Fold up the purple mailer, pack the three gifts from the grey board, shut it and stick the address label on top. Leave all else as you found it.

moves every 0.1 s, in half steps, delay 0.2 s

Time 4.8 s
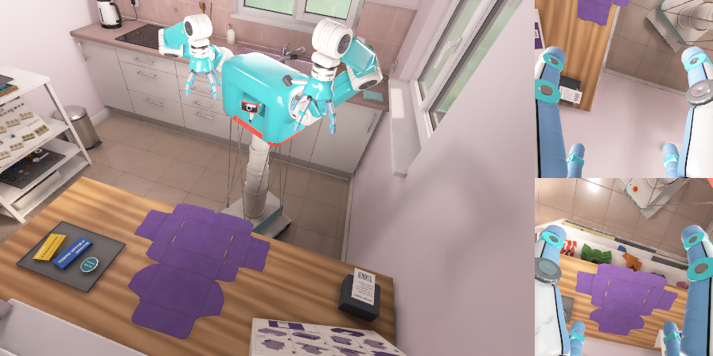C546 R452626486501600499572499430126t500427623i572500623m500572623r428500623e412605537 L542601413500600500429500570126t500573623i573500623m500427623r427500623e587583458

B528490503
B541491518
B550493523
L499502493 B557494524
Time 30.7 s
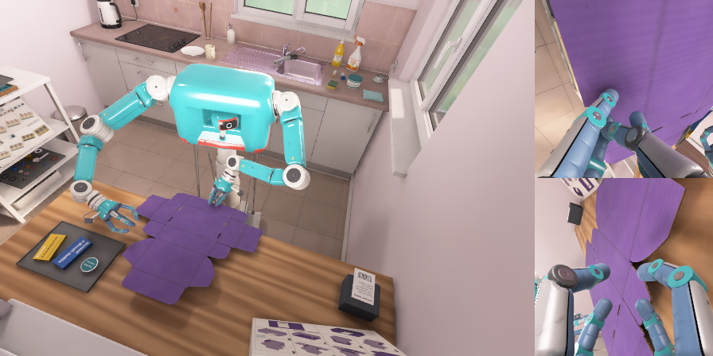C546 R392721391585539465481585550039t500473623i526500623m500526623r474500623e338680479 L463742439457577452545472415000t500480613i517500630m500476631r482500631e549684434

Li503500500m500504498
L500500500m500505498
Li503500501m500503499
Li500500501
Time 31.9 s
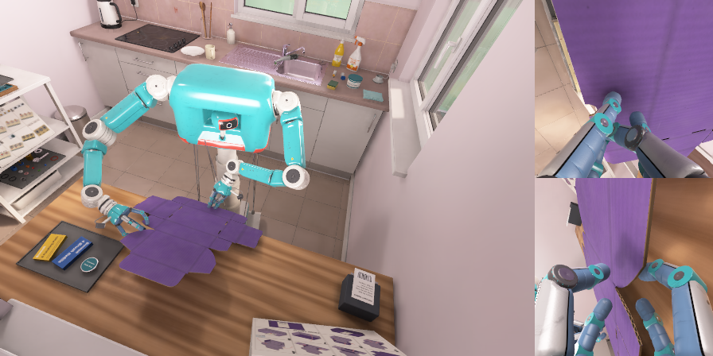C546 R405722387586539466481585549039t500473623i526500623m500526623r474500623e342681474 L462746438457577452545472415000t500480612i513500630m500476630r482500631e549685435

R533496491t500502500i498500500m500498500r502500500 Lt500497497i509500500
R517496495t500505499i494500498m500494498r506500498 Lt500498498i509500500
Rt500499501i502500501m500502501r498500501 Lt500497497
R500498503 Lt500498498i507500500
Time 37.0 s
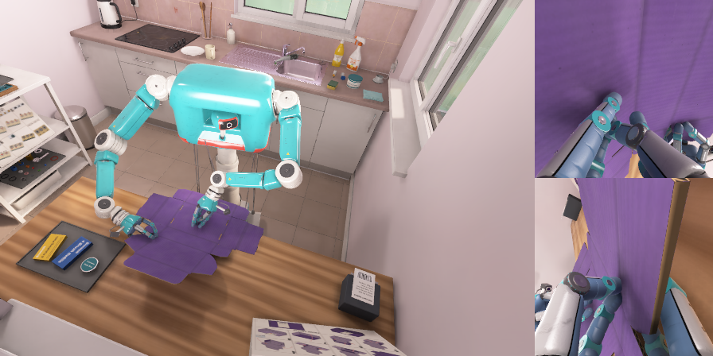C546 R413732383587536465478590538005t500490619i507500621m500508621r489500622e352689469 L451737406461570440549461422000t500482613i512500630m500481630r482500631e540676429

R514466526459488506500 L510522504503498494500t500496495i511500502m500497502
R516466531455486508500m500485490 Lt500496495i512500502m500499501
R518470533456484509500 L508522503t500495494m500499501
R518474533457484508500m501486491e487508527 Lt500496494i513500502m500501500
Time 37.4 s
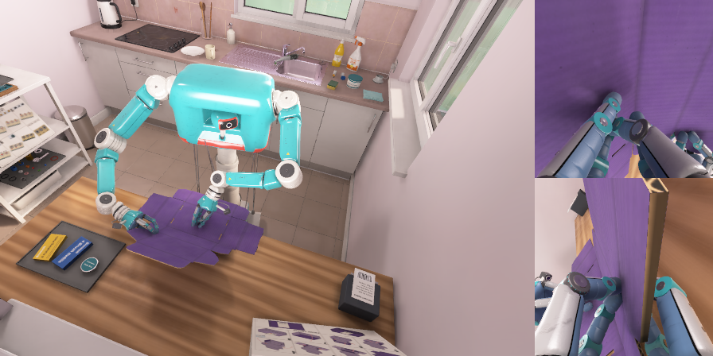C546 R414727387588531463473595516004t500490619i507500620m500508621r490500622e350690473 L451737406461570440549461422000t500485615i513500630m500482631r482500631e540676429

R518478536456484509500m501486491 Lt500496494m500501500
R519482537457484513500m501486491r513500492 Lt500496494i514500501m500499500
R519484540457486516500 Li515500501m500501500
R519488540459486518500 Lm500502500
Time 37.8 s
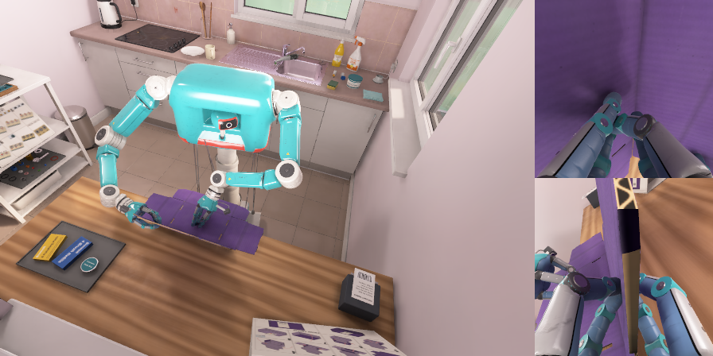C546 R417721394589526463465592481004t500490619i507500620m500508620r491500621e346692480 L451737406461570440549461422000t500488614i513500630m500483631r482500631e540676429

R519492540459486518500 Li516500501m500496501
R519496540460484516500 Li515500502m500495501
R521500541460484516500 Li519500503m500494501
R521502541457486516500t500503498m501485491r512501493 Lt500495495i515500503m500493501
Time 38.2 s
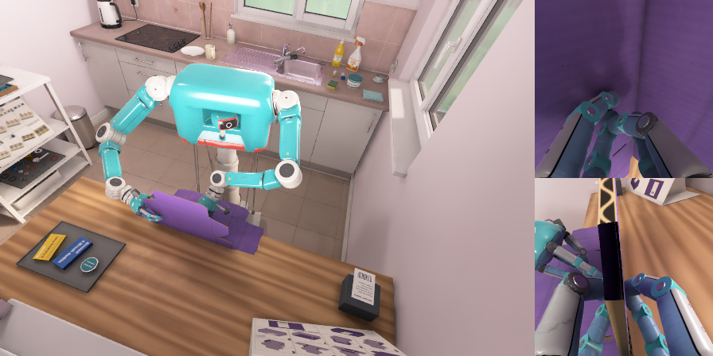C546 R419719402589526463457575450004t500490619i507500620m500508620r491500621e344694487 L451737406461570441549461422000t500488614i515500628m500484631r482500631e540676429

R519504540457486516500i488501493m501486491r512501493 Li520500504
R521508539459486518500i488501493m502486491r512501493 Lt500495495i515500504m500492500
R519508534463488516500i488501493m502485490r512501493 L511514506i520500504m500491500
R517506526474490511500i488501493m502485490r512501493 L517498517501502499500i515500504m500491500
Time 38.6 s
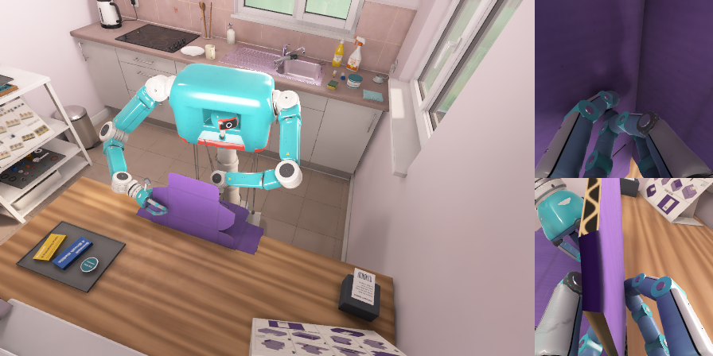C546 R422720410589526463455548425004t500490619i507500620m500508620r491500621e343697494 L451737406461570441549461422000t500490615i515500628m500484631r482500631e540676429

R511506517483492508500i488501493m502486491r512501493 L518484527501504501500i519500504m500491500
R507508516486494505500i488501492m502486491r512501493 L518482538501504504500i513500503m500494499
R504510516486494505500i488501492m502486491r512501493 L516488546500506506500m500499498
R505510517483494508500i488501492m502486491r512501493 L519494551500508508500t500497498i502500501m500497499
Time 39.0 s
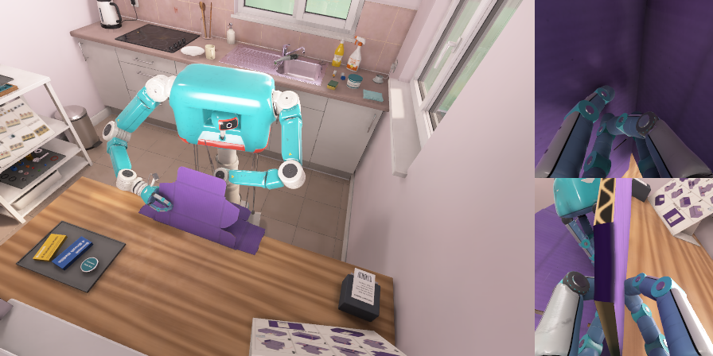C546 R424721415589525463457528414004t500490619i507500620m500507620r491500621e344700500 L454735412459570442548462421000t500487612i526500631m500477632r482500631e544676429

R505512517483494508500i488501492m502486491r512501493 L519496548500508508500t500498501m500498500
R505512517483494508500i488501492m502486491r512501493 L519498548500506508500t500496499i498500500m500496501e525510509
R504512516481494510500i488501492m503486491r512501493 L515496541500506506500t500495499m500498501e518508507
R504514516480494508500m503486491r512501493 L508496523t500495498i494500499m500499501e510506504
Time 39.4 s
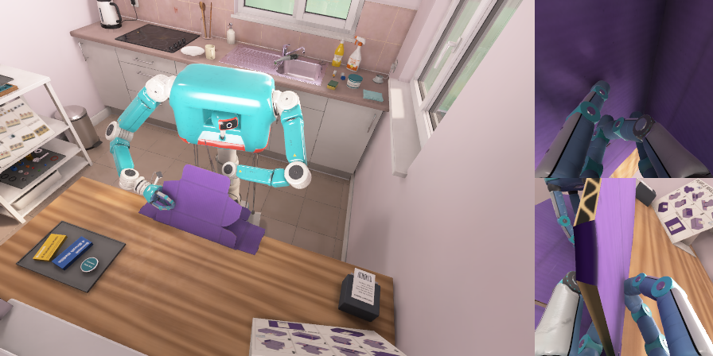C546 R425723418590526464459515410004t500490619i507500620m500507620r491500621e345701502 L458734421452568444546465418000t500483611i528500632m500476631r482500631e549678431

R504516516480494508500m503486491 Lt500497499i492500499m500502500e501502501
R504516516480492511500m503486491 Lm500504499
R505518514483492514500t501505497m503486491 Li495500499m500503500
R504518513483492517500t501505497m503486491 Lm500503500
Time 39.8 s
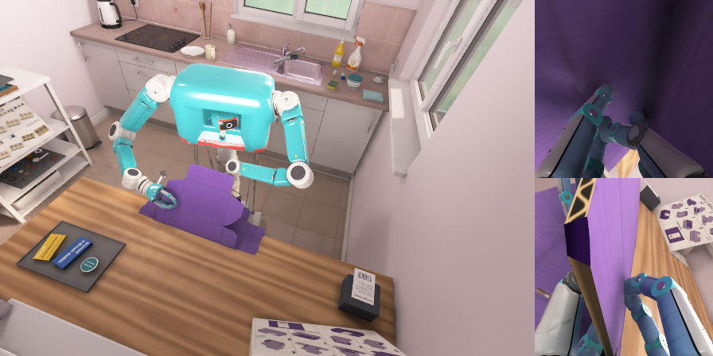C546 R426725422589526463463496407004t500489619i507500620m500507620r491500622e346704506 L459734425450567445545465417000t500479610i521500631m500474632r482500631e552679431

R504516513484494515500t501505497m503486491e492492500 Lt500498499
R503514511493496510500t501505497m503486491e494494500 Lm500503499
Rm503487491
Rt501504498m503487491
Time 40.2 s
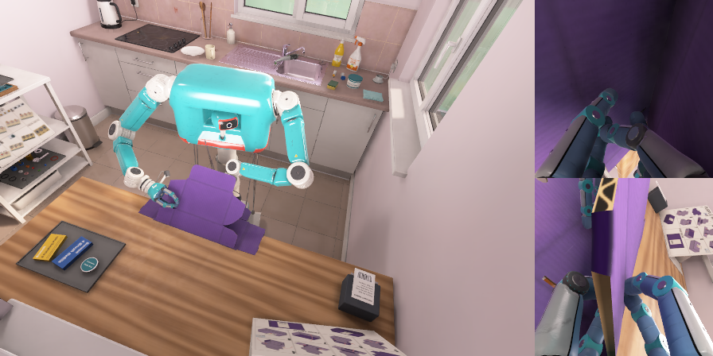C546 R427727423588529463467483407004t500490619i508500620m500507620r491500622e345703506 L459734425450567445545465417000t500479610i518500631m500473632r482500631e551679431

Rt501504498m503487491r511500493 Lm500504500
Rm504487491
Rt501504497m504487491
Rt501504497m504487491 Lm500503499
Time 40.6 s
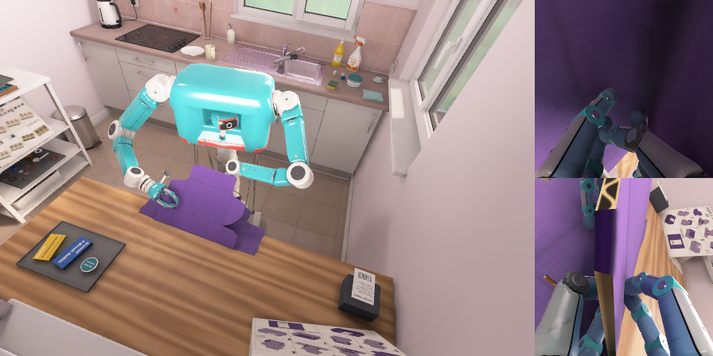C546 R427727423588530463467483407004t500490619i508500620m500507620r491500622e345703506 L459734425450567445545465418000t500478610i518500631m500472632r482500631e552679432

Rm504487491
Rt501504498m504487491r511500494
Rt501504498m504487491 Lm500504499
Rt501505498m504487491 Lt500500499
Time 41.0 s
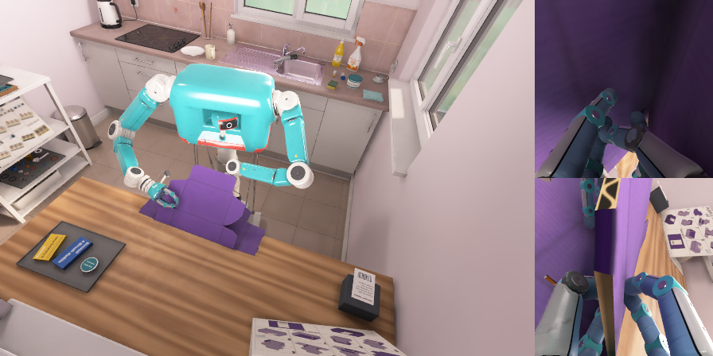C546 R427727423588530463467483407004t500490619i508500620m500507620r491500622e345703506 L459734425450566445545465418000t500478610i518500631m500473631r482500631e552679432

Rt501505498m504487491 Lt500499499
Rt501505498m504487491
R500504500510500499500t501504497m504487491 Lt500499499m500503500
R496492487528508489500t501505497m504487491
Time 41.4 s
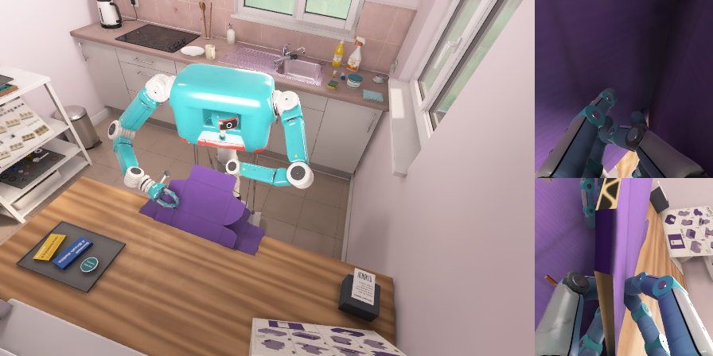C546 R427727423588530463467483407004t500490619i508500620m500507620r490500622e345703506 L459734425450566445545465418000t500478610i518500631m500474631r482500631e552679432

R491480473544514479500t501505497m504487491
R489474466550516474500t501505497i486500491m504486491r510500494
R489476466548516475500t501505498m504486491
R489482469544514479500t501505498m504486491
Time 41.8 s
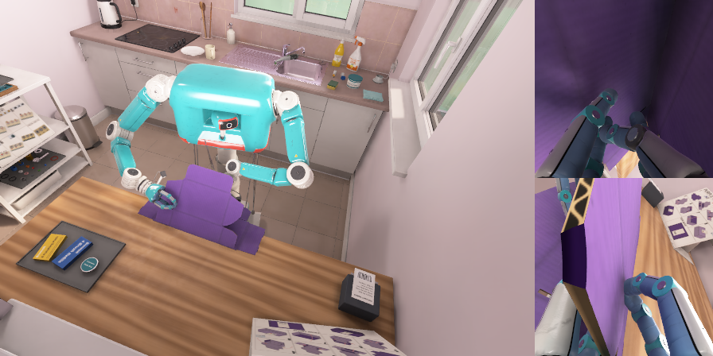C546 R425724419589528464460509409004t500490619i507500620m500507620r491500622e345702503 L459734425450567445545465418000t500479610i518500631m500473632r482500631e551679431

R489486469543512484500t501503498i491500495m502491495r506500497
R491488470541512485500t500500499i499500499m500498499r501500499
R489492472540512486500t500499500i501500500m500501500r499500500
R491494473536512488500t500498500i502500500m500502500r498500500
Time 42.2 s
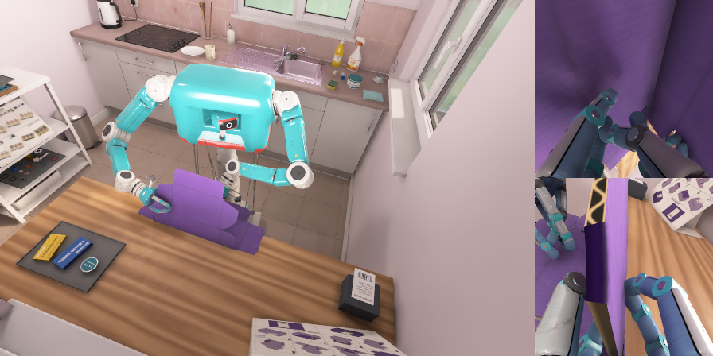C546 R423720412590526464456544422004t500490619i507500620m500507620r491500622e344699497 L459734425450567445545465417000t500479610i518500631m500473632r482500631e551679431

R492496474530510488500t500499500i501500500m500500499r499500500 Lm500503499
R492496474528508489500t500498500i501500500m500501500r498500500e500488475
R492498474528508489500t500492502i509500501m500510501r490500501e500488475
R491498473526508489500t500487503i512500502m500514502r486500501e503490477
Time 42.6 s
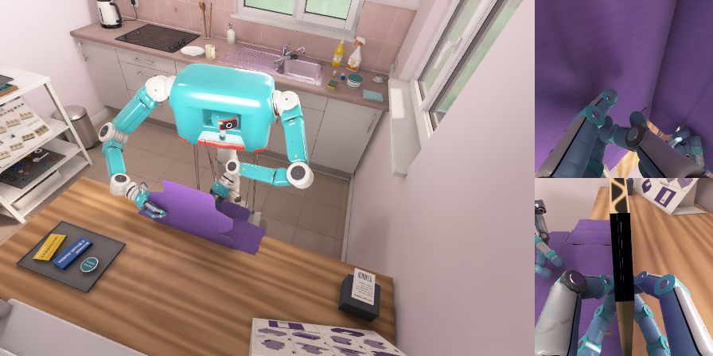C546 R421719406590526464456567440008t500488619i509500620m500509620r489500622e344697492 L459734425450567445545465417000t500479610i518500631m500474631r482500631e551679431

R485496481521508490500t500489503i511500502m500513502r489500501e500492486 L502496493507498496500m500503500
R465496495516506493500t500493502i510500502m500509502r492500501 L503486472526496481500
R446498510509502497500m500506501 L506482455540494467500
R435498519i505500501 L506486449546492464500m500503500
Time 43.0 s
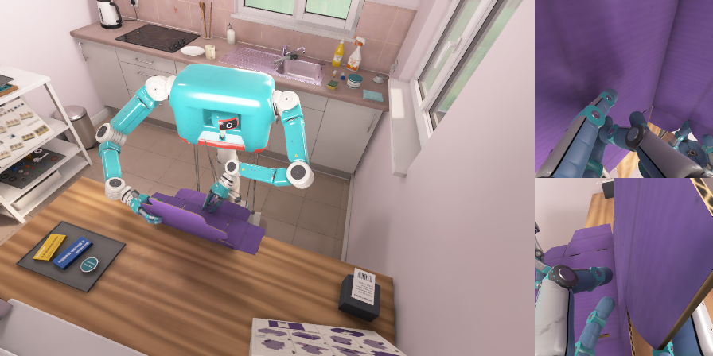C546 R418719401590526464459580456033t500476622i521500622m500522622r477500623e344694487 L460734424453571448544468416000t500478610i518500631m500474631r482500631e551678431

R433498520501500499500 L506494449546492464500
R433496523 L508494448549492464500
R444496532491498503500 L505492451549492464500m500502499e442472492
R472496549473490512500 L504492452546492467500
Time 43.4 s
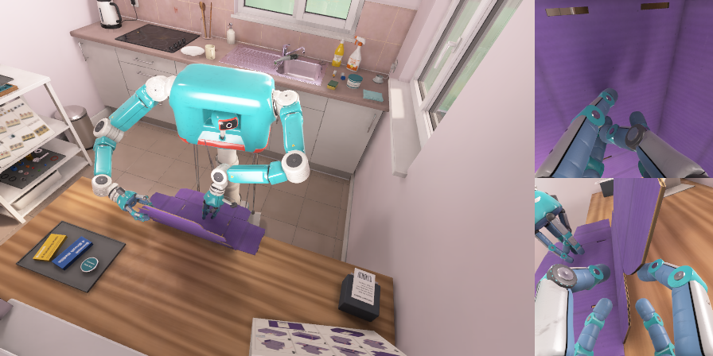C546 R404719404590526464460582459039t500474623i526500623m500526623r474500623e339692492 L462732412478594475543486411000t500479610i518500631m500473632r482500631e543660424

R499496568457484519500 L505498462539494471500m500503499
R506496584449482522500 L503506480523496483500m500503500
R503498595446482522500 L500514497m500503500
R497500603446482522500 L501520501
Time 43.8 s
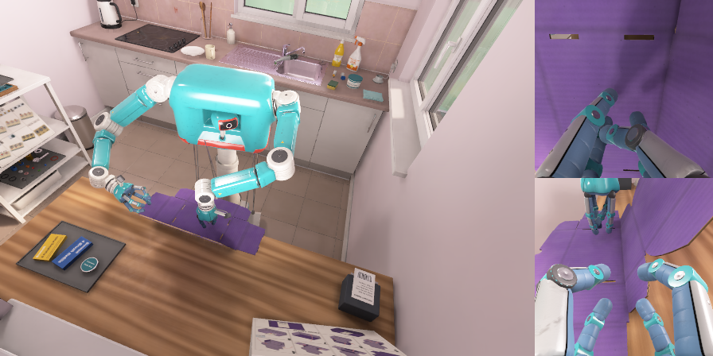C546 R398719417590527465456564438039t500474623i526500623m500527623r474500623e336692503 L463732403501600505547504412000t500478610i518500631m500474631r482500631e529657423

R497506609445482520500e503498606 L503522500499500499500
R510516605443486516500e517506606 L501520501
R527526599442488515500e537518604 L500518503
R548534593443490516500e555530597 L500520500
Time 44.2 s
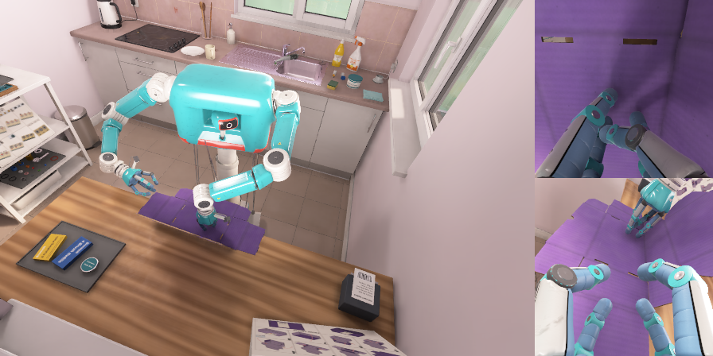C546 R398720439589528464457525413039t500474623i526500623m500527623r474500623e334691525 L463737403502600507547505412000t500478610i518500631m500473632r482500631e526660424

R565542584445490515500e568536587 L503522500
R579548573447490515500e575538575 L507522502501500499500r498500500
R587548561447490515500e580538559 L508520503
R593546547445490512500e586542542 Lm500504499r495500501
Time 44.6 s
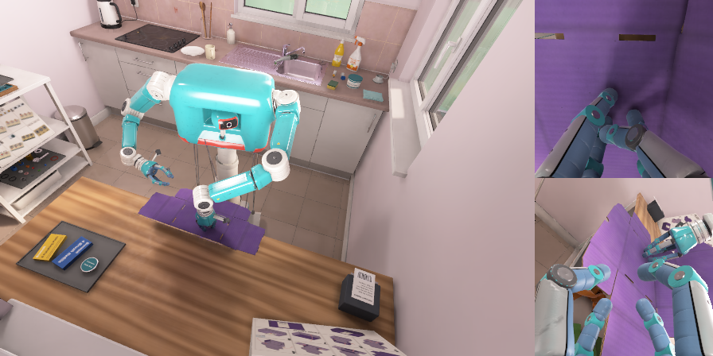C546 R409729459589522460463481409039t500474623i526500623m500527623r474500623e346697547 L462738403501600505547504412000t500478610i518500631m500473632r487500630e525661425

R600544534443488508500e590546524 L508520503m500505499r495500501
R604544516445488506500e589550500 Lm500507499r493500502
R598538503452490505500 Lm500507499
R559520498470492504500 Lm500508499r492500502
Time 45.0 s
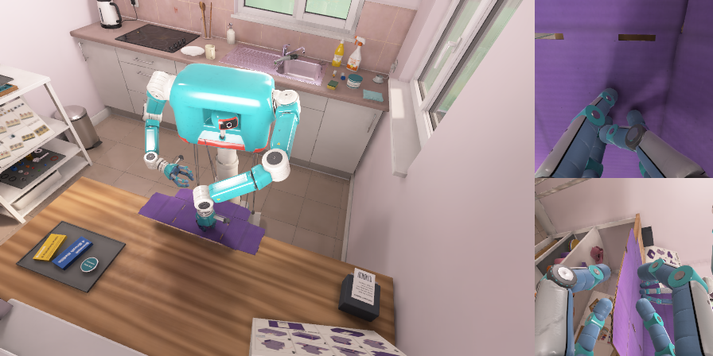C546 R431739469590512459473443423039t500474623i526500623m500527623r474500623e365706556 L462738403500600506547505412000t500478610i518500631m500474631r486500629e525662425

R517504497 Lm500509499r493500502
Lr492500502
Lt500499499m500509498r491500502
Lr489500502
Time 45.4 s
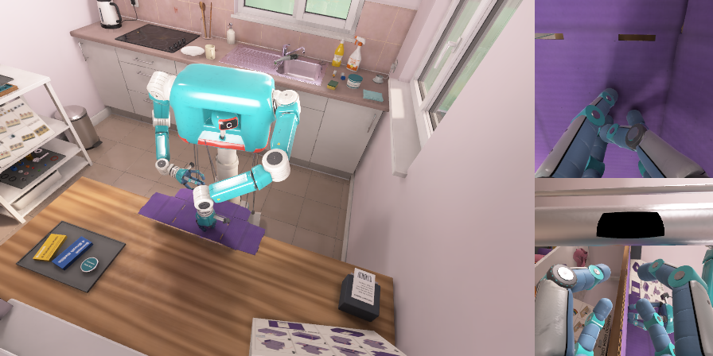C546 R441743469592507461477429434039t500474623i526500623m500527623r474500623e376712554 L462738403500600505547505412000t500479610i518500631m500475632r486500630e526662425

Lm500510497
R499500496 Lt500499499m500511497
Lm500511497r488500503
R499500496 Lm500503499r488500503
Lt500500499m500500499r487500503
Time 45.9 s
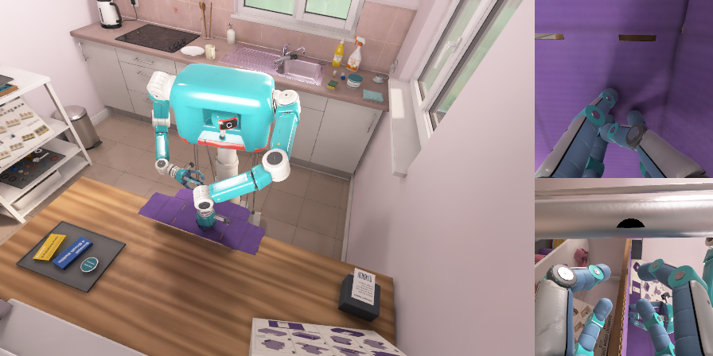C546 R441744468592507461477429433039t500474623i526500623m500527623r474500623e375712554 L462738403500600506547505412000t500480611i517500630m500477631r486500629e526662425

Lm500499499
Lt500500499
R500498489 Lr487500502
R498498469500502500500 L507524502m500501500
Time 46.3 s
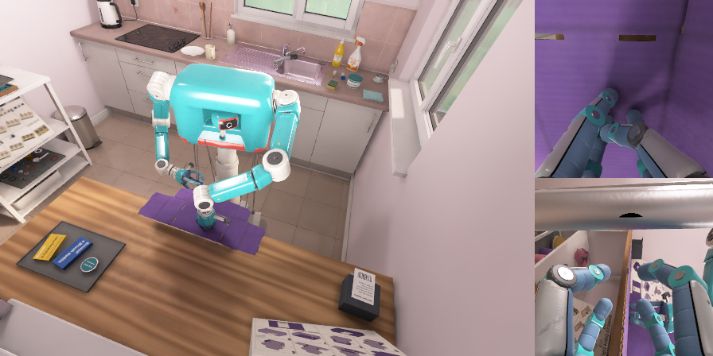C546 R441744468592507461477429433039t500474623i526500623m500527623r474500623e375713554 L462738403500600505547505412000t500480610i517500630m500476630r486500630e526662425

R495498457 Lr486500502
R494498453500502500500 Lt500499500r485500503
R495490460507504499500 Lr483500503
R499472479516506496500 Lm500502500
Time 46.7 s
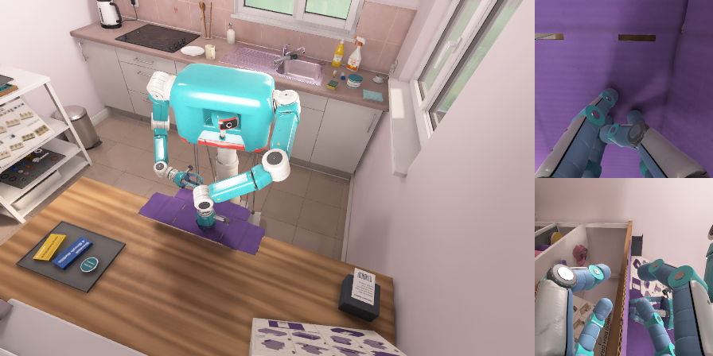C546 R440744462591507460477429434039t500474623i526500623m500527623r474500623e375714550 L462738403500600505547505412000t500479609i517500630m500475630r486500629e526662425

R500460492524508493500
R499458490536510491500 Lr482500504
R499460484543512489500
R499460479543514489500 Lt500499499
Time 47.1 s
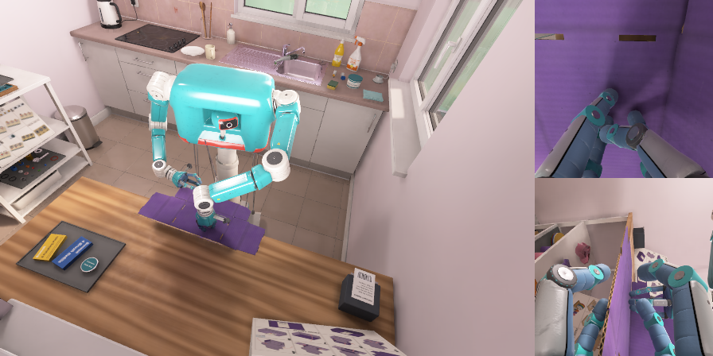C546 R440738457590509457470440426039t500474623i526500623m500527623r472500624e373715547 L462738403501600505547505412000t500479610i517500630m500475630r485500629e525662425

R496462473540516489500r503500499 Lt500499500i501500500
R496464467540516492500 Lt500499499r482500503
R496466465543516492500r506500498 Lm500503500r482500503
R495470460543516492500 Lt500499499m500504500r482500503
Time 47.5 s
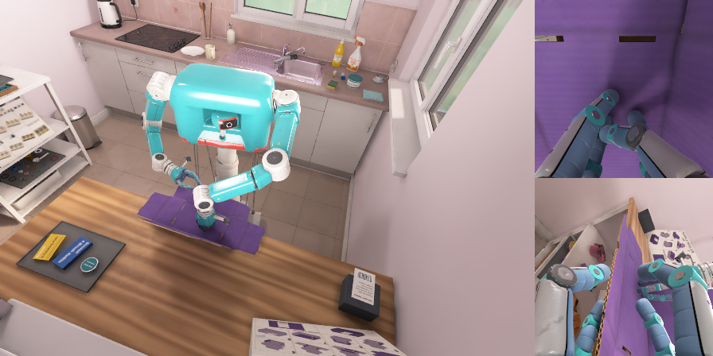C546 R439730454586517452458469415039t500474623i526500623m500527623r469500624e366712546 L462738403501600505547504412000t500479610i516500630m500475630r485500630e526661425

R495474457543518492500r507500498 Lt500499500m500505500r481500503
R495478452543518489500r507500499 Lt500499499
R495484452543518489500r508500499e534526467 Lt500499499m500503500r480500503
R494488450543520489500r508500499 Lm500502500
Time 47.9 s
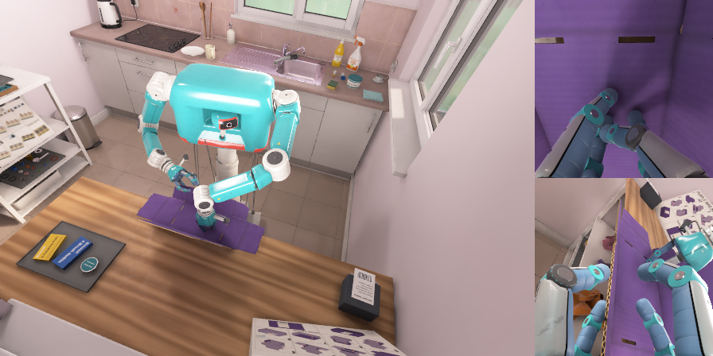C546 R438725446581528449447501415039t500474623i526500623m500527623r470500623e363713539 L462738403500600505547504412000t500479610i518500630m500475631r484500630e526662425

R492492452541520491500 Lm500501499
R491500453543520489500r507500499 Lm500502499r480500503
R488506453544520488500 Lt500499499m500503499r480500503
R485508453543518489500 Lr479500502
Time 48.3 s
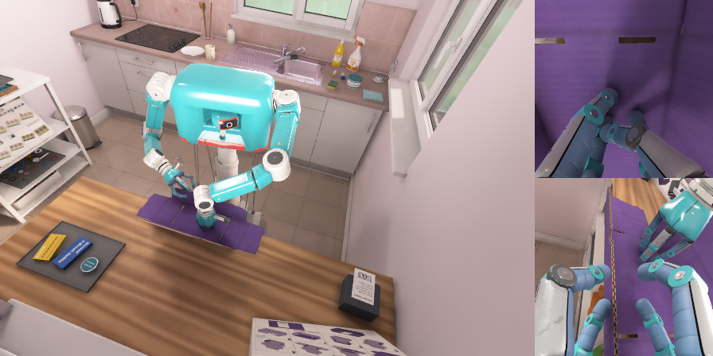C546 R436723437577537448437532429039t500474623i526500623m500527623r473500623e369718531 L462738403500600505547504412000t500479610i518500630m500474631r484500630e526662425

R485512459538516488500 Lr479500502
R486514466531516489500r503500499
R489516472527514491500 Lt500499499m500503500r478500503
R489516474526512492500r502500499 Lr477500503
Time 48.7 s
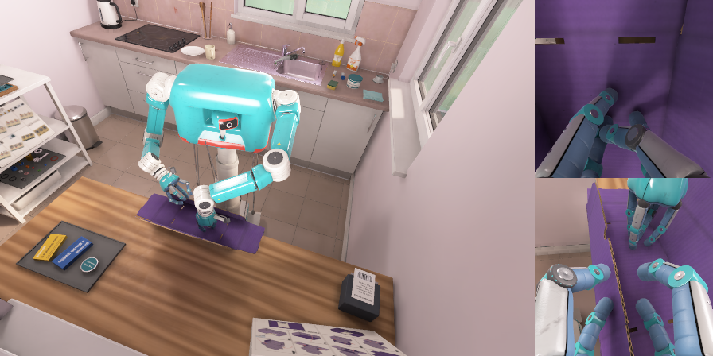C546 R433725429575545452434557451039t500474623i526500623m500527623r476500623e373720522 L462738403500600505547504412000t500479610i518500630m500474631r483500630e526662425

R489516477524510493500r501500500 Lr477500503
R490516481520510495500r501500500 Lr478500503
R490516484517510495500 Lr479500503
R490516484517508495500r501500500 Lr481500503
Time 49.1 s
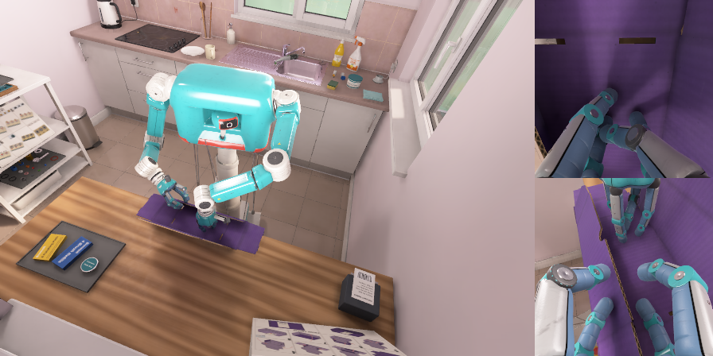C546 R432727425574549454435569468039t500474623i526500623m500527623r476500623e375721517 L462738403500600505547504412000t500479610i518500630m500474631r483500630e526662425

R492514489513506496500r499500500 Lr480500502
hold
R494510494
hold
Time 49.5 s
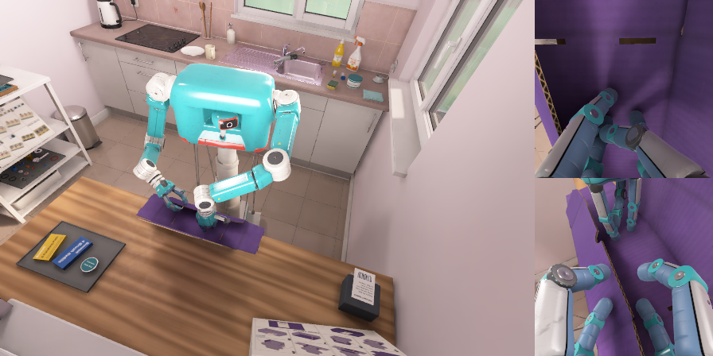C546 R431729423574550455437575479039t500474623i526500623m500527623r475500623e377721515 L462738403500600505547504412000t500479610i518500630m500474631r484500631e526662425

Lr479500502
Rr499500500
R499502504489494508500 Lm500503499r478500502
R507488521467484515500r499500501
R515480536452476519500
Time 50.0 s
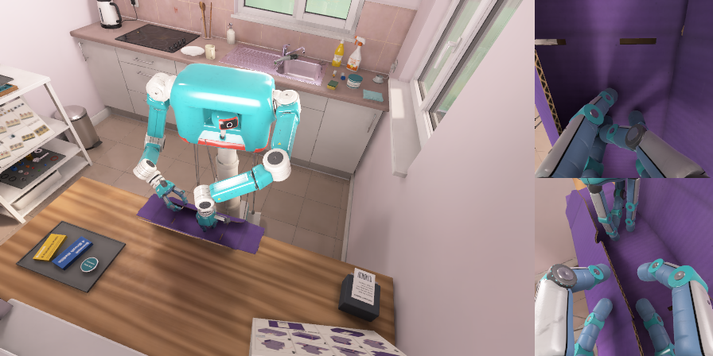C546 R431729423574550455437575479039t500474623i526500623m500527623r474500623e377722515 L462738403500600505547504412000t500479610i518500630m500474631r484500631e526662425

R518478544446474522500
R519482546443474522500r499500501
R518488547443474519500 Lm500503500r477500502
R516494548445474515500
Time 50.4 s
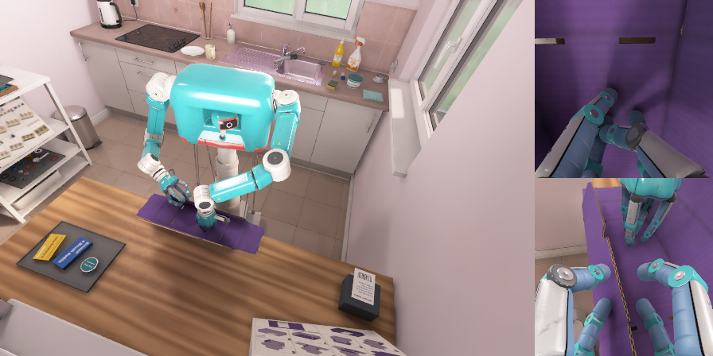C546 R434724431575543450434550444039t500474623i526500623m500527623r473500623e372720525 L462738403500600505547504412000t500479610i518500630m500475631r484500630e526662425

R512502550446474513500 Lr476500502
R511498551456480509500r501500499 Lm500503500
R513484554473488507500 Lr476500502
R505484545479490512500t500507500i492500500m500492500r510500499e492484541
